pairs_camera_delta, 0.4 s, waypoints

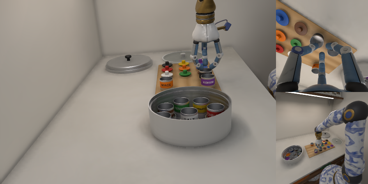R 236 -96 1021, 12 89 44, -9 45 -89, 24, tips 0 -19 147, 17 10 146, -17 10 146. Base. Camera 388, -10 -92 -37

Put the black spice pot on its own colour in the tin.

position x=+4 y=+27 z=+10 rotation rx=+0.0 ry=-0.1 rz=+0.4 grip=-14 thumb thumb_x=+0 thumb_y=+8 thumb_z=+0 index index_x=-6 index_y=-3 index_z=+0 middle middle_x=+7 middle_y=-3 middle_z=+0 | base forward=+0 left=+0 turn_left=+0.0
